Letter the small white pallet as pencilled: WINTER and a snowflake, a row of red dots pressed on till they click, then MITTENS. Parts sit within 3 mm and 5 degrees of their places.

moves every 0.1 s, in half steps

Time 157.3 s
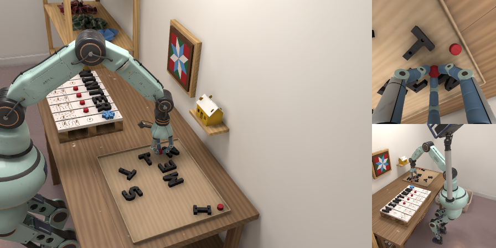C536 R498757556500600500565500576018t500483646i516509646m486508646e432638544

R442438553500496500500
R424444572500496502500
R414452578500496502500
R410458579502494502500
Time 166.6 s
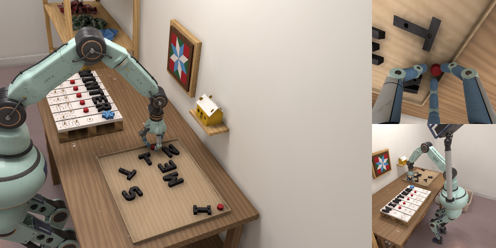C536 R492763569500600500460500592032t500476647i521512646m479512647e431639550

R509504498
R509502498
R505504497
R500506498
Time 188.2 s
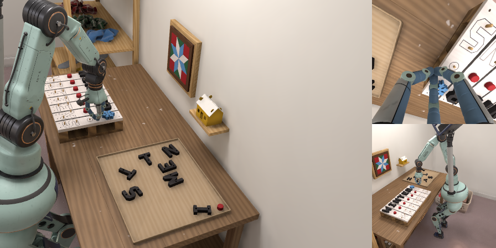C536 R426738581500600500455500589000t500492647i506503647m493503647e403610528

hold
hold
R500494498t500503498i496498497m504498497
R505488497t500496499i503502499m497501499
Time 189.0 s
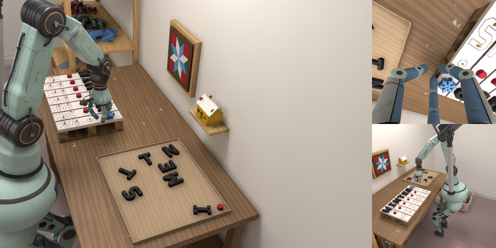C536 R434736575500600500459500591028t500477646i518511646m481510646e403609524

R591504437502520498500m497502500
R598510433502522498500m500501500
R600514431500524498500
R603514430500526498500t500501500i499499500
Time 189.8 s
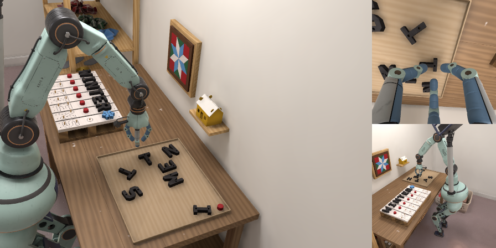C536 R478740545502600502496498600032t500476646i521512646m479512646e421615520

R600516431501528496500
R603516430501530496500
R603514430501530496500
R600514431499530496500
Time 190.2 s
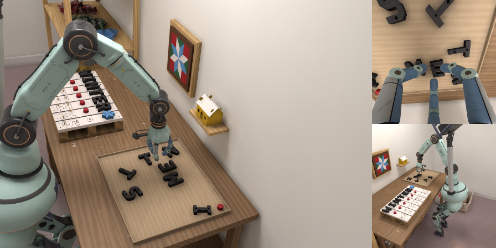C536 R500744529504600503518496598032t500476646i520512646m479512646e434622516

R600514431499530496500
R602516432501530496500
R602516432500528498500
R600516431498528498500
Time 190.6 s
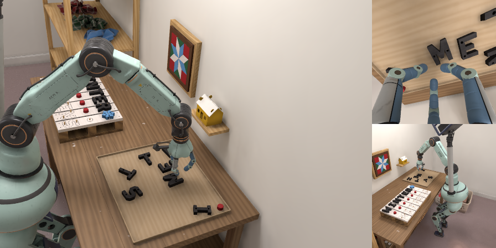C536 R522747514506600502539496592032t500476646i520512646m479512646e447633510

R601514429499526496500
R600514431499524496500
R602516432499524496500
R598520435501522496500
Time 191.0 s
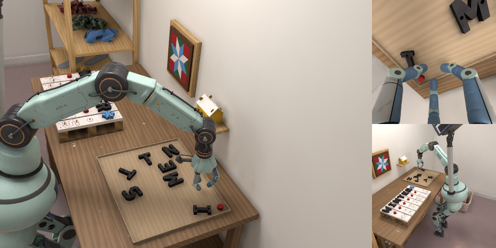C536 R544750498508600500556495583032t500476646i520512646m479512646e461650502

R586524442501516496500
R567526455498512498500
R542524474498508498500
R521522488
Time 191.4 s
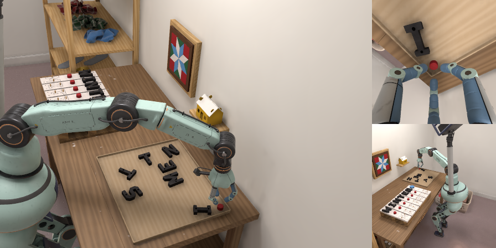C536 R559755488509600499564495577032t500476646i520512646m479512646e469672496

R507512495500502498500
hold
hold
hold
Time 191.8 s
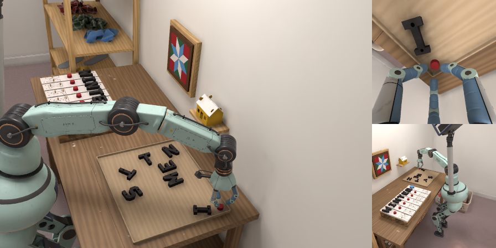C536 R560757487509600500565494576032t500476646i520512646m479512646e470674496

R501512504
R503524505
R505526503
R504522501
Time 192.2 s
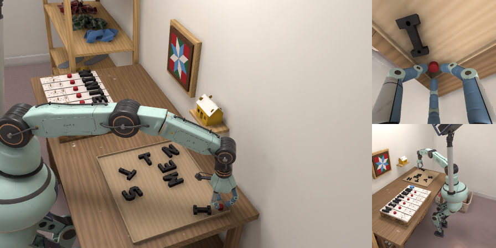C536 R561761488509600500565494576032t500476646i520512646m479512646e470677496

R502514500
R500506500
R494504501
R489506502
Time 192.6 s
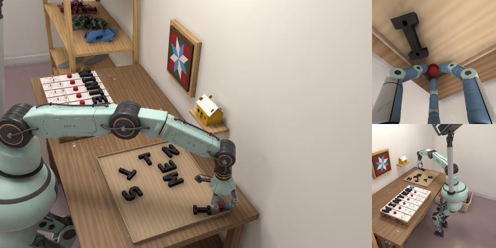C536 R560763488509600500565494576032t500476646i520512646m479512646e471678496

R489504502
R490502500
R494502501
R498504500
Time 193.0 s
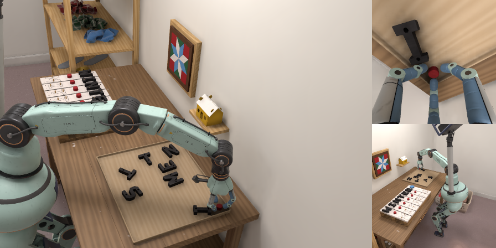C536 R558764488510600500565494576032t500476646i520512646m479512646e470674496

hold
hold
hold
hold
R504500499t500504500i496498500m504498500
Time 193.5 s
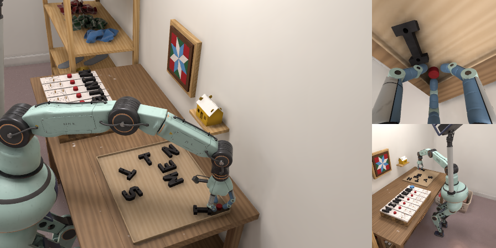C536 R558764488509600500565494576032t500476646i520512646m479512646e470674496

R506500499
R504500499t500504500i496498500
Rt500504500i496498500m504498500
Rt500504500i496498500m504498500
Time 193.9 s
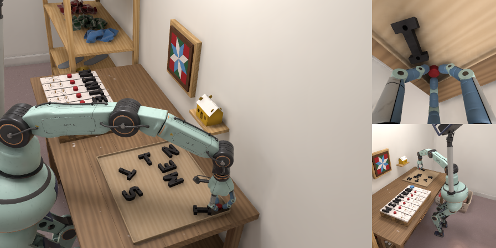C536 R559764488509600500565494576022t500481646i516509647m483510647e470676496

Rt500499500i498499500m501499500
Rt500502499i496497498m504498498
Rt500506497i492495495m508496495
Rt500509496i489494494m511494494
Rm510495495
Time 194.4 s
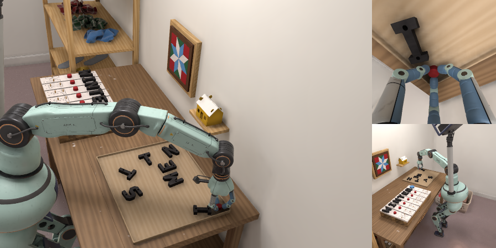C536 R559764488509600500565494576019t500482646i515508646m484509646e470676496

R500488500m509495496
R500474502
R492458507m509494496
R479450514
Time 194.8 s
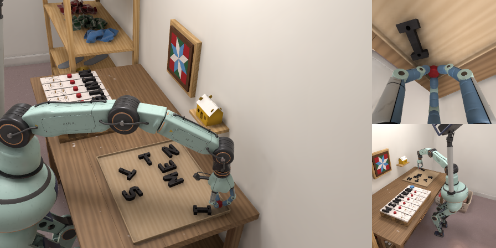C536 R559759489510600500565494576019t500482646i515508646m484509646e469672497

R452452533500502502500
R426462552
R408470567
R401480571500502502500
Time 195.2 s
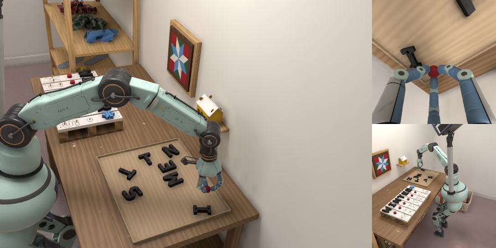C536 R544750499510600499565494576019t500482646i515508646m484509646e460649503

R397486570501502504500
R397486570
R399486571499502504500
R397486572499502506500
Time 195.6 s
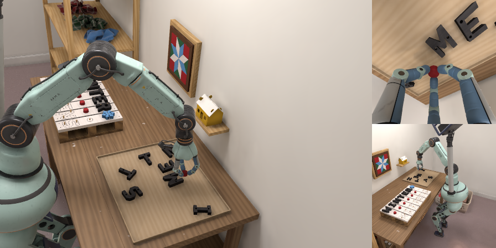C536 R522747515509600499566495575019t500482646i515508646m484509646e446632512

R397486572
R399488571501502504500
R397488572501502504500
R397486572501502504500
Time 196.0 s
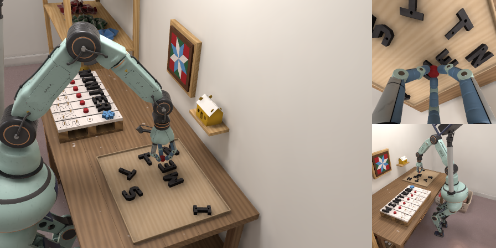C536 R499744531507600499567496574019t500482646i515508646m484509646e432621518

R399486571501502504500
R399486571501502504500
R399486573501502504500
R401486571501502504500m508493495
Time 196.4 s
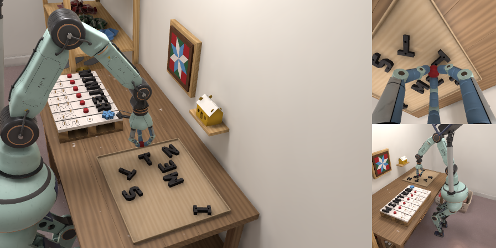C536 R476740547505600499568497573019t500482646i515508646m484509646e419614521

R398486575501502506500
R399486573
R399486573501502504500
R396488574
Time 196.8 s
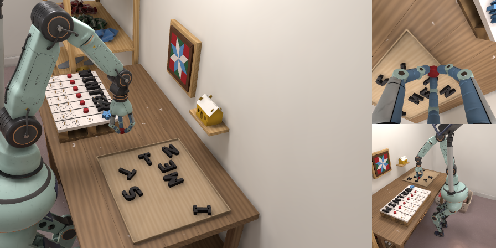C536 R454737563503600499570498572019t500482646i515508646m484508646e409610523

R396490574501502504500
R399492573
R401498573
R403504572501502504500
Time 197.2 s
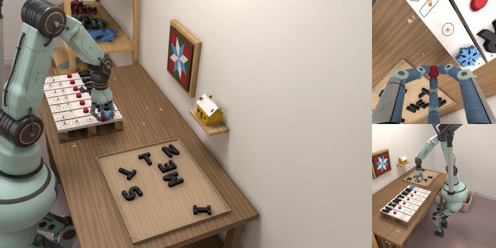C536 R431735579502600499570499571019t500482646i514508646m484508646e403609526

R417516562
R434526550i491495496m509495496
R461528531
R485526513
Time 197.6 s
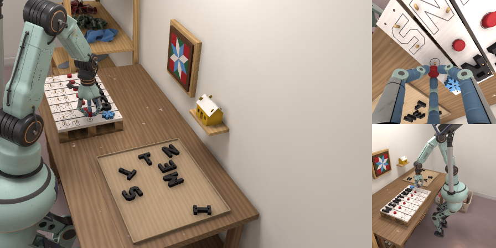C536 R417740589501600500571500571019t500482646i515508646m484509646e401611534

R497516504
hold
hold
R500500500
R500504502
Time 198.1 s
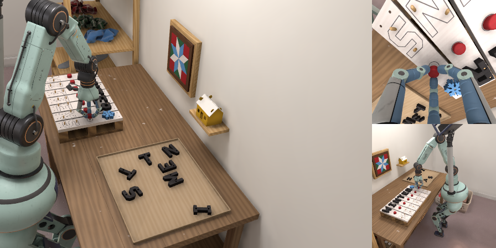C536 R416742590500600500571500571019t500482646i515508646m484509646e402612535

R500510502
R500512502
R500510500
R500510500
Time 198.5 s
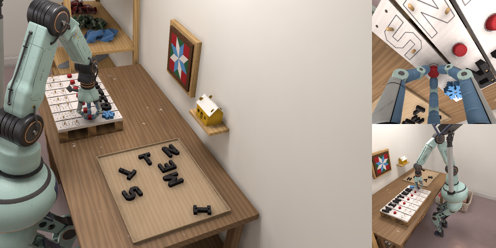C536 R416744590500600500571500571019t500482646i515508646m484509646e403613537

R500510500
hold
hold
hold
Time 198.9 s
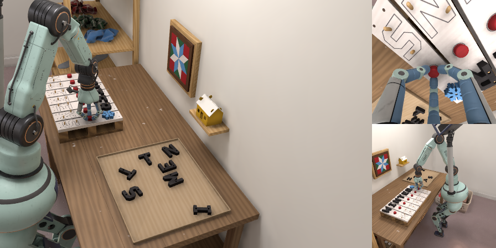C536 R416745590500600500571500571019t500482646i515508646m484509646e403614538

Rt500506497i493496496m507496497
Rt500502499i498499499m502498499
Rt500499500i501501500m499500500
Rt500497500i502501500m498501500
Rt500498500
hold
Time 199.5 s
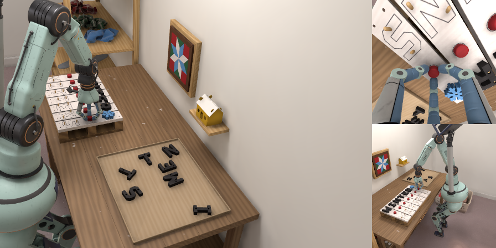C536 R416745590500600500571500571024t500479646i517509646m482510646e403614538

Ri502501500
Rt500499500m499501500
Ri502501500
R500490500t500499501m499501501
R500482500
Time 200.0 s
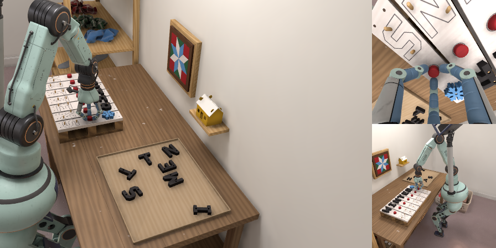C536 R416745590500600500571500571027t500478646i519510646m481510646e403613537

R500478500i501501500
R500480500
R500488500
hold
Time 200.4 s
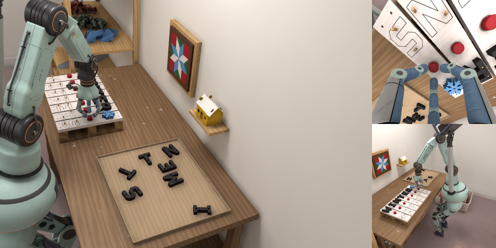C536 R416741590500600500571500571028t500478647i519511646m481511647e402612535

hold
R500500500
Rt500506500i496498501m505498500
hold
Rt500506500i496498500m505497500
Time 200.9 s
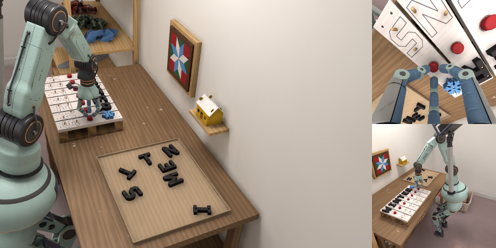C536 R416741590500600500571500571020t500483647i517510647m484509647e402612535

Rt500506500i495497500m505497500
Rt500506500i495497500m505497500
Rt500506500i495497500m505497500
Rt500506500i495497500m505497500
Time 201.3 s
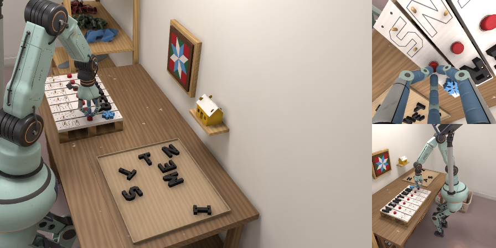C536 R416741590500600500571500571007t500490647i512507647m490506647e402612535

Rt500506500i495497500m505497500
Ri495497499m505497499
Rt500503499i494497499m505497499
Rt500505498i495497497m505497497
Rt500506497i494496496m506496496
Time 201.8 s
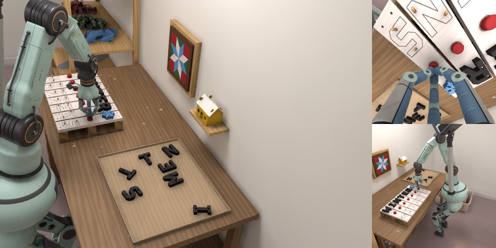C536 R416741590500600500571500571000t500494647i507504647m493504647e402612535

hold
R500502500i495497497m506496497
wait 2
R500502498
R498512498
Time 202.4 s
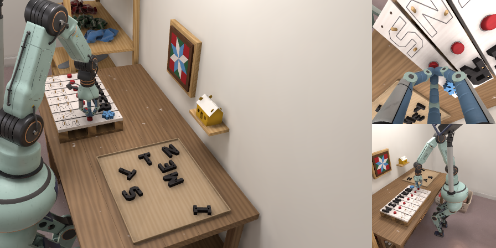C536 R416741590500600500571500571000t500494647i507505647m493505647e402612535

R498520500
R500522502m505497497
R500524502t500508496i491494495m510494494
R500524502t500513494i486491491m515491491
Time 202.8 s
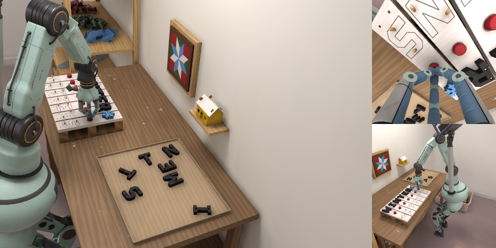C536 R416743590500600500571500571000t500495647i507505647m493505647e402613536

Rt500513494i485491491m515490491
R502524502i486491491
hold
R502522502t500511494i487491491
R502512502t500498499i498498497m502497497
R502500502t500476501i520510501m480510501
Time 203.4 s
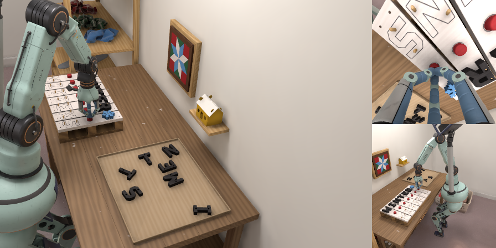C536 R416743590500600500571500571000t500495646i507505646m494504646e402613536

R507478497500502500500t500459501i535519501m465519501
R517458487500504500500t500462500i534519501m466519501
R543462470500508500500t500476498
R569476453500512500500t500491499
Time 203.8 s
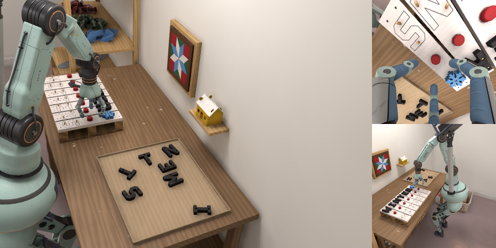C536 R421736587500600500573500568075t500454647i540523647m461522647e402610530

R586490442500516500500
R598500435500518500500
R600510433500520500500
R602514432498522500500
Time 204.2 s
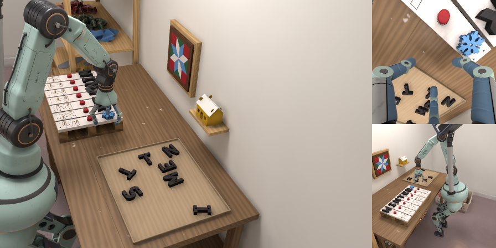C536 R441736573499600501582500558083t500451647i543525647m457524647e406610524

R602520432498524498500
R602524432498526498500
R602524432498526498500
R600524433498524498500
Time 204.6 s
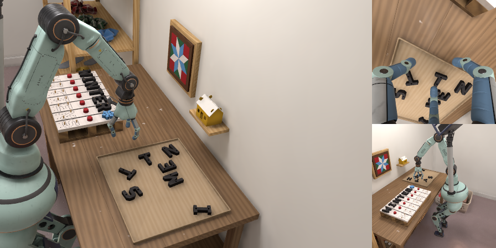C536 R463741558499600500591501541083t500451647i543525647m457524647e416613524

R602524432498524498500
R602526432498526498500
R602526432498524498500
R602526432498522500500
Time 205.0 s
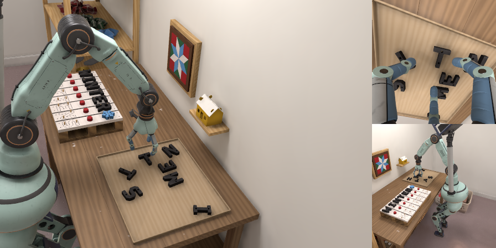C536 R485746542499600500597501524083t500451647i543525647m457524647e429620522

R602526432500522500500
R598528435500520498500
R581530446498514498500
R566532457498510498500
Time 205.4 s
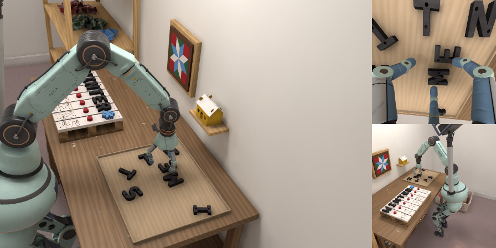C536 R506752528499600500599501510083t500451647i543525647m457524647e443630517

R543530472498508498500
R521524486
R507512495
hold
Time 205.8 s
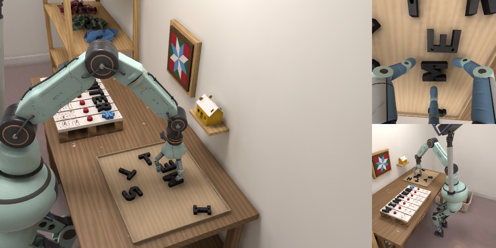C536 R512757524499600500600501506083t500451647i543525647m457524647e448635516

hold
Rt500510500i493496500m493504500
hold
Rt500509500m493504500
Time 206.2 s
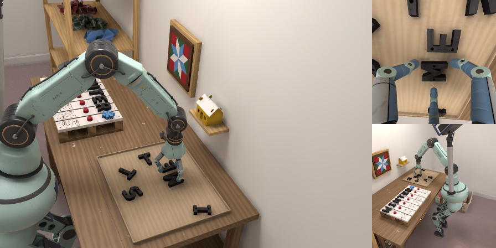C536 R512757524500600500600500506077t500459647i538522647m452528647e448635516

Rt500505500i494497500m494504500
hold
hold
hold
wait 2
